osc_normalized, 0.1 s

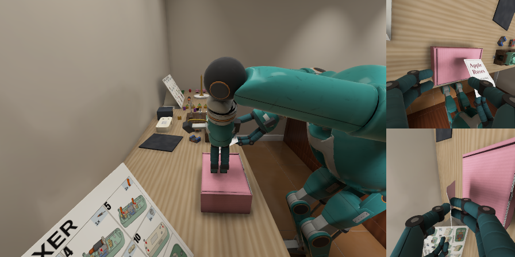R 531 202 215, 82 0 -58, -58 0 -82, 0, tips 0 -8 144, 12 7 144, -12 6 144. L 591 321 222, 0 -42 -91, 0 -91 42, 60, tips 0 39 137, 12 -39 139, -12 -38 139. Base. Camera 619 730 479, 8 -91 -40, -100 -7 -3

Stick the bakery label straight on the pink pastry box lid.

[0.000, 0.000, 0.000, 0.000, 0.000, 0.000, 0.99, 0.000, 0.000, 0.000, 0.000, 0.000, 0.000, 0.000, 0.000, 0.000, 0.000, 0.000, 0.000, 0.000, 0.000, 0.000, 0.05, 0.000, 0.000, 0.000, 0.000, 0.000, 0.000, 0.000, 0.000, 0.000, 0.002, -0.003, 0.000]
